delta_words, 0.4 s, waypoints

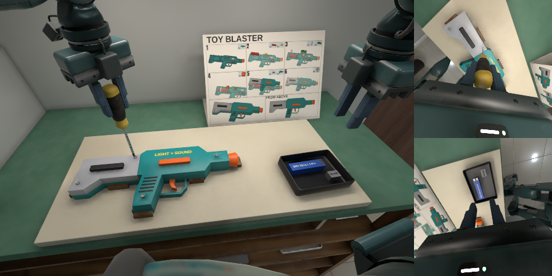R 279 238 317, 0 100 0, 13 0 -99, 30. L -190 234 347, 0 100 1, 62 -1 79, 29. Base. Head -19 43. Camera 459, 0 68 73, 100 0 0

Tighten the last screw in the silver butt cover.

R right 0 L right 2 down 3 away 2 ccw 43 close 28 B500500500
